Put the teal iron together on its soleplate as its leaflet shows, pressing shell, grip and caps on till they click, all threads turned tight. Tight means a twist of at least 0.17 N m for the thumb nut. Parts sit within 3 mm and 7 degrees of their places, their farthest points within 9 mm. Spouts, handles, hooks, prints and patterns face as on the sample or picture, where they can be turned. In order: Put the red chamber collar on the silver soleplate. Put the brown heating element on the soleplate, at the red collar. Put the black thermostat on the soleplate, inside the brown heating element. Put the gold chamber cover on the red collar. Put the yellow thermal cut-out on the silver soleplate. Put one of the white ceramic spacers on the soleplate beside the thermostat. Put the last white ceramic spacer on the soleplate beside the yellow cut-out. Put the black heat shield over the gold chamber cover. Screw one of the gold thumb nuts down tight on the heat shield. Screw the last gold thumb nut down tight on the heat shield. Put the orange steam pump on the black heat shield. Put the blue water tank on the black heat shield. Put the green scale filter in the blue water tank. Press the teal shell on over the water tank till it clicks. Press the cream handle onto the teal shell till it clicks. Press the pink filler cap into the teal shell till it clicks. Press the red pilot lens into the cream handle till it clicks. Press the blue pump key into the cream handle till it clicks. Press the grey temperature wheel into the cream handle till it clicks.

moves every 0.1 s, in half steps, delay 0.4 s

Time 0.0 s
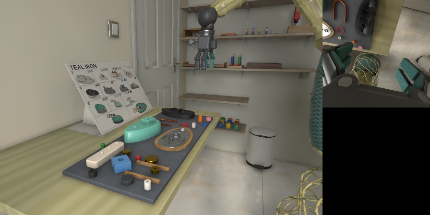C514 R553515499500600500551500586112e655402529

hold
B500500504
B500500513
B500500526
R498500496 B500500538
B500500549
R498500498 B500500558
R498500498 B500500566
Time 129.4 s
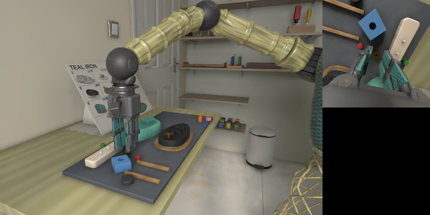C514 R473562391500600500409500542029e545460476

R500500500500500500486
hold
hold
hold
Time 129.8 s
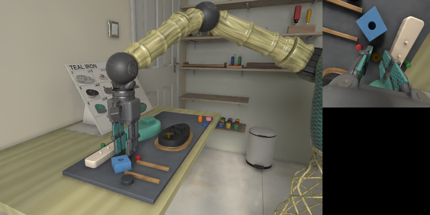C514 R473565391500600500409500542029e545461475

hold
R502500500500500500494
hold
hold
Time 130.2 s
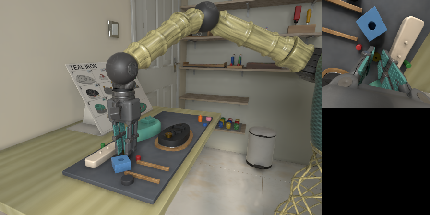C514 R473565391500600500409500542020e545461475

hold
R502488500
R506474505500496500500
R520462518500482500500
R539458534500468500500e517472556
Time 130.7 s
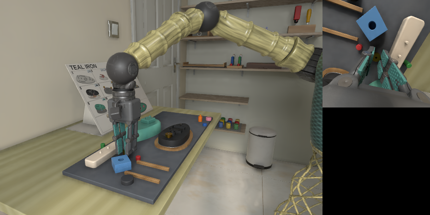C514 R473565391500600500409500542020e545461476

R554462548500456498500e521474576
R563474556500446498500
R565482559500442498500
R567484559500442498500
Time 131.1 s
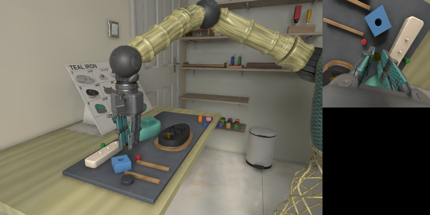C514 R476559394499600500406499533020e546458478

R567484559500444498500e526494585
R567486559500444498500e528498585
R566486561502442498500e530498581
R567486559502442498500e532502582
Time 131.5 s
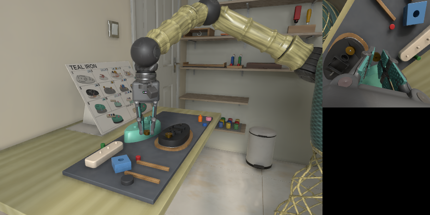C514 R488554404499600500400499499020e552452496

R565490557500444498500
R563494556500446498500
R552504547500456498500
R537514534500468498500
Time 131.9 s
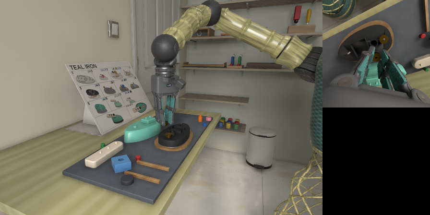C514 R505550419499600500412499452020e558450515

R518516518502482498500
R508512505502492498500
R502506500
hold
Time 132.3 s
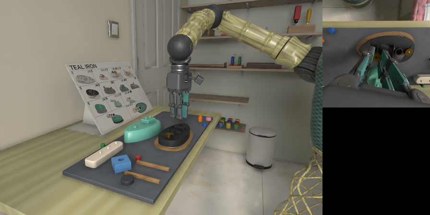C514 R516550429499600500433499426020e566451530

hold
hold
R500500498
R500502498
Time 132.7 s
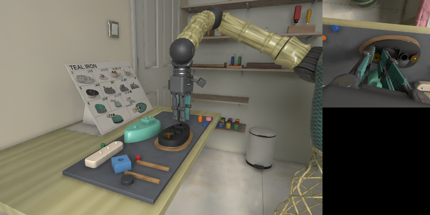C514 R519552432500600501440501420020e566453533

R500504498
R500506498e497510506
R500508498
R500512500
R500512500
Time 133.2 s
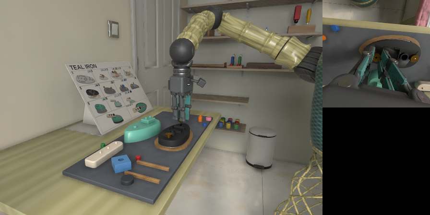C514 R518553432500600500440501420020e566453533

R500512500
R500510500
hold
R500500500
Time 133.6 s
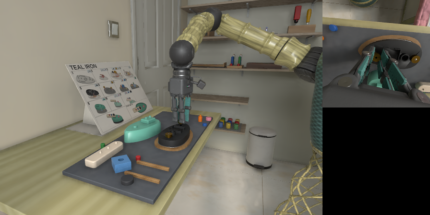C514 R518555432500600500440501420020e565454533

hold
hold
hold
hold
hold
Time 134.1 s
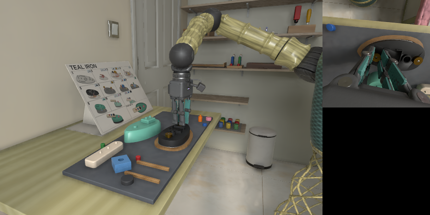C514 R518556432500600500440501420019e565455532

R502500500500528502500
R502500500500556502500
R502500500500580500500e505478488
R500498500500596500500
R500498500500602500500e508466479
R500498500502604500500e508466477
R500498500502606500500
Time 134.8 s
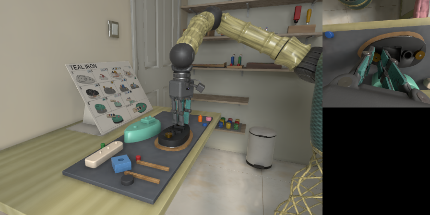C514 R518556432500600500425500434019e565452531

R500498500502608500500e511458469
R500498500502608500500
R500498500500608500500e514456463
R500498498500608500500e514456461
